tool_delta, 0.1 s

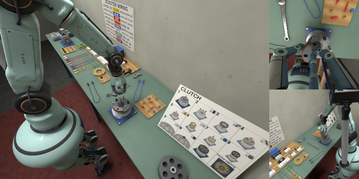R -98 566 508, 1 100 1, 23 0 -97, 18, tips 0 -40 146, 5 1 148, -6 0 147. Base. Camera 736, -1 73 68, 100 2 0

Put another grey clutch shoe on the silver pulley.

R490501513500499492504t500510498i484493490m517493490 B500500500
